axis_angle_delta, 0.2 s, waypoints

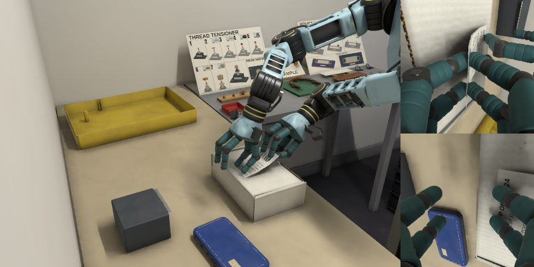R 615 -129 108, 44 1 -90, -90 -3 -44, 50, tips 18 -33 131, 19 33 131, -19 34 131, -19 -32 131. L 495 -132 111, 81 2 -59, 59 2 81, 0, tips 19 7 130, 19 -3 130, -19 -5 130, -19 5 130. Base. Camera 982 588 607, -32 -83 -45, -93 38 -3

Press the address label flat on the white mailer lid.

right position: 0.0 0.0 -0.8; gripper: 5.0; thumb: 0.0 0.1 0.0; index: 0.0 -0.1 0.0; middle: 0.0 0.0 0.0; ring: 0.0 0.0 0.0
left position: 0.1 0.0 -0.1; thumb: 0.0 -1.8 -1.0; index: -0.1 3.0 -2.2; middle: -0.1 2.9 -2.1; ring: -0.1 -3.1 -2.4
base: 0.0 0.0 0.0
